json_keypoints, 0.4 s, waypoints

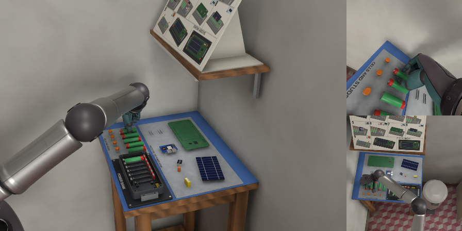R 644 228 15, 1 3 -100, 30 95 3, 9, tips 15 30 124, 15 65 126, 6 43 74, -10 40 66, -22 39 60. Base. Camera -9 -929 771, 53 71 -47, 80 -60 0
{"arm": {"points": [642.8, 223.8, 135.2, 639.7, 213.8, 14.8, 648.5, 241.3, 15.8], "thumb": [15.2, 30.4, 124.0], "index": [15.5, 65.1, 125.8], "middle": [6.2, 43.3, 74.3], "ring": [-9.8, 40.2, 66.1], "little": [-21.5, 39.5, 59.6]}, "base": [0.0, 0.0, 0.000]}

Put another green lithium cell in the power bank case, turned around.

{"arm": {"points": [642.7, 223.2, 134.4, 640.5, 216.1, 14.1, 647.6, 238.3, 14.9], "thumb": [15.3, 32.1, 123.7], "index": [15.5, 59.1, 125.8], "middle": [6.0, 43.6, 73.7], "ring": [-9.8, 39.6, 66.1], "little": [-20.8, 38.7, 59.7]}, "base": [-0.1, 0.2, 0.000]}
